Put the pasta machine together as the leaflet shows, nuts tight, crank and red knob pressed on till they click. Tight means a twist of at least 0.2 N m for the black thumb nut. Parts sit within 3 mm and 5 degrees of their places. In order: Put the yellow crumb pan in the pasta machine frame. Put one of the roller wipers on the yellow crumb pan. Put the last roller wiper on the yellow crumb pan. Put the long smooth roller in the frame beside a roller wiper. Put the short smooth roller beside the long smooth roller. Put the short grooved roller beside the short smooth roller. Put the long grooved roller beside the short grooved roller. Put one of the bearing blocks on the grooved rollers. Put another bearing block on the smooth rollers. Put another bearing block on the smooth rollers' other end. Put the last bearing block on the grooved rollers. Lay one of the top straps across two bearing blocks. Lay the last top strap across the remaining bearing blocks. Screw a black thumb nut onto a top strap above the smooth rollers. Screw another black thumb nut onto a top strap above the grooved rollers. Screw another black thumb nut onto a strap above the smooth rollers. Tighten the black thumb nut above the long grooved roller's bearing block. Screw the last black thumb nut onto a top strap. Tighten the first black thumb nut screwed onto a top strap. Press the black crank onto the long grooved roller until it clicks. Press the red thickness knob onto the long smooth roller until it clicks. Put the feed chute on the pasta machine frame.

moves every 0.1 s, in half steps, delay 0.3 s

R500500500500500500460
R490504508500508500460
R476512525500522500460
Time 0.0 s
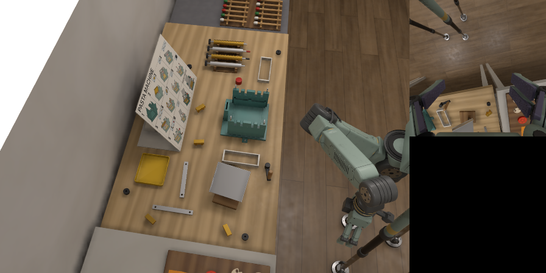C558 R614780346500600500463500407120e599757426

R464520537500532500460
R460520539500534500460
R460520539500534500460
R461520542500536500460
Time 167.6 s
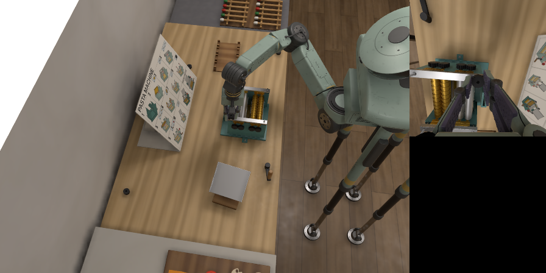C558 R530810472500600500405500530023e593766534

R500500500500620500500e501496498
R500500500500622500500e497504501
R500500500500618500500e497504501
R500500500500620500500e500500500
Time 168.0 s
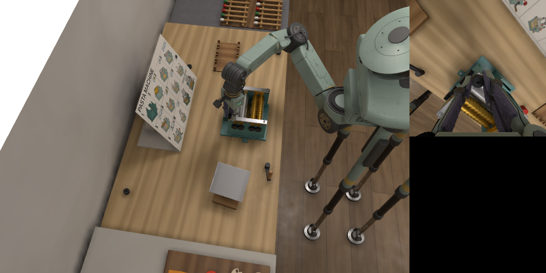C558 R530810472500600500465500594023e593765534

R500500500500618500500e500500500
R500500500500620500500e503496499
R500500500500620500500e502500501
R500500500500618500500e502500501
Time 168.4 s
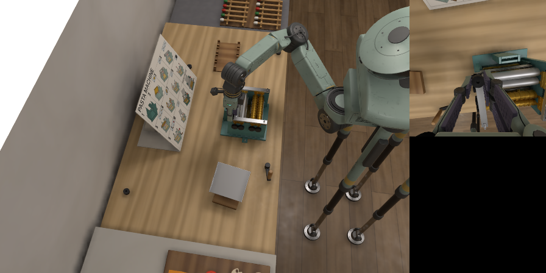C558 R530810472500600500550500586023e593765534

R500500500500622500500e503496499
R500500500500622500500
R500500500500612500510e517470491
R500500500500568500508e507490497
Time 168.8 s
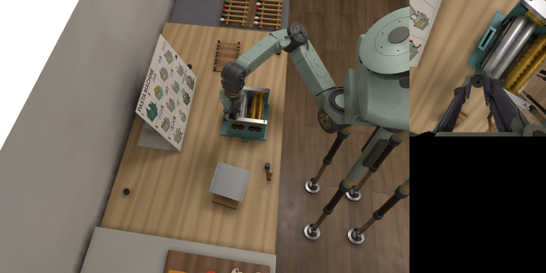C558 R530810472500600500599500515023e593765534

R500500500500528500500
hold
R500500500500490500500
R500500500500448500500
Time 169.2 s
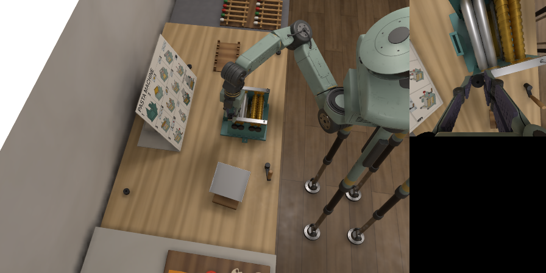C558 R530810472500600500588500452031e595761533

R500500500500406500500
R500500500500384500500e471552513
R498500499500378500500
R498502499500382500500
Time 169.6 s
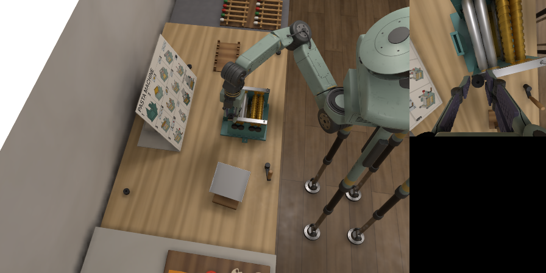C558 R530810472500600500597500475031e593765534

R500502500500382500500e492520502
R501500498500380500500e500502500
R503498499500382500500e500500500
R500500500500380500500e502498501
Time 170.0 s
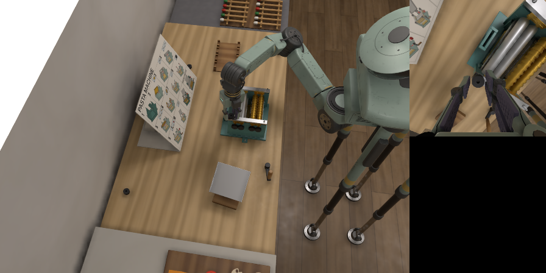C558 R530810472500600500580500560031e588774536

R500500500500382500500e499504502
R502500501500380500500e502498501
R500500500500378500500e502500501
R500500500500382500500e502500501
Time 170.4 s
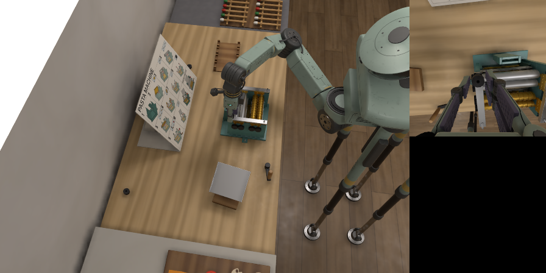C558 R530810472500600500505500600031e588774536

R500500500500382500500e506494501
R502500501500378500500e503498502
R502500501500380500500e502500501
R500500500500382500500e501496498
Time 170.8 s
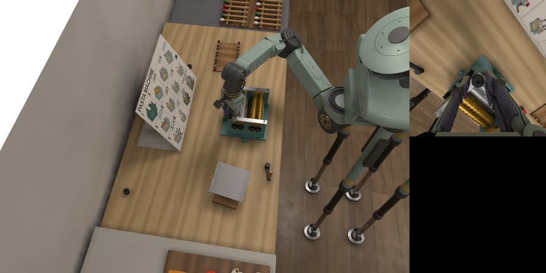C558 R530810472500600500425500566031e589774536

R500500500500382500500e500502500
R500500500500380500500e500500500
R499500502500380500500e497504501
R499500502500378500500e500498500
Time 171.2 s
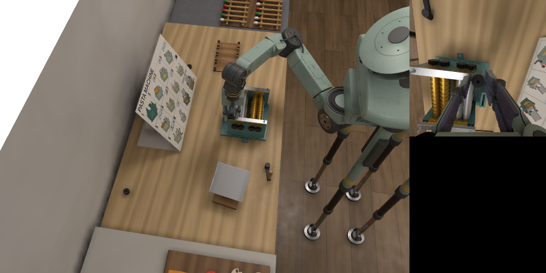C558 R530810472500600500402500482031e589774536

R500500500500380500500e498500499
R500500500500380500500e498502499
R498500499500382500500e499498497
R498500499500380500500e497502498
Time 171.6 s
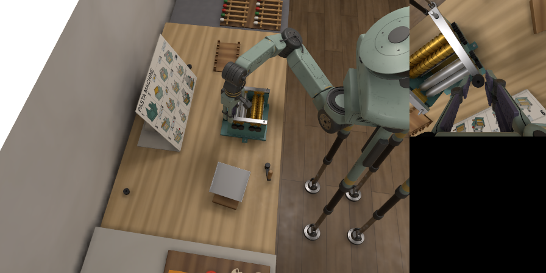C558 R530810472500600500452500412031e589774536

R500500500500386500469
R500500500500432500500
R500500500500474500500
hold
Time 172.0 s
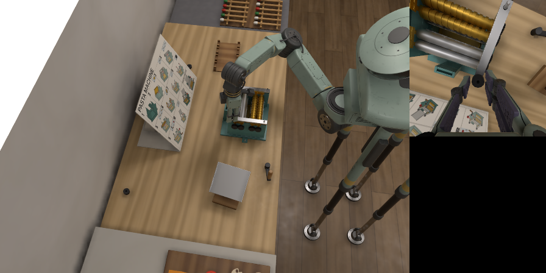C558 R530810472500600500538500407031e588776536

hold
hold
hold
hold
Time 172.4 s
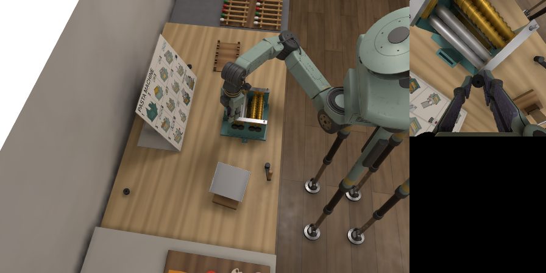C558 R530810472500600500557500418024e587778536

R500500500500550500500
R500500500500600500500e524454496
R500500500500618500500
R500500500500618500500
